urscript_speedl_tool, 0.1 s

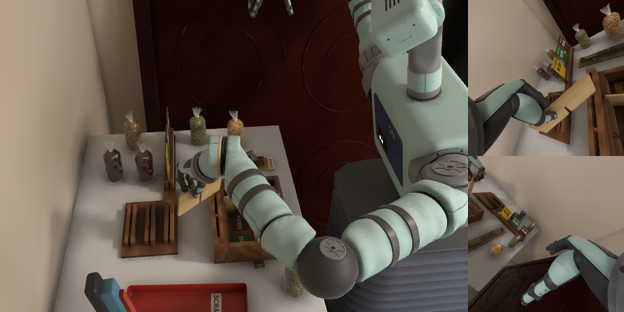R 99 575 1247, 0 100 0, -100 0 -9, 81, tips 13 -10 103, 18 89 104, 3 90 105. L -90 774 788, -5 100 4, 74 6 -66, 0, tips 13 -30 105, 17 -42 105, 4 -43 105. Base. Camera 923, 0 65 76, 100 0 0

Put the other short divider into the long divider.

speedl(in_tool([0.000, 0.000, 0.000, 0.00, 0.00, 0.00]), a=5) # right
rq_move(0) # right
set_thumb([0.000, 0.000, 0.000]) # right
set_index([0.000, 0.000, 0.000]) # right
set_middle([0.000, 0.000, 0.000]) # right
speedl(in_tool([0.107, 0.092, -0.015, 0.02, 0.02, 1.07]), a=5) # left
rq_move(255) # left
set_thumb([0.000, 0.000, 0.000]) # left
set_index([0.000, 0.000, 0.000]) # left
set_middle([0.000, 0.000, 0.000]) # left
set_base([0.000, 0.000, 0.00])
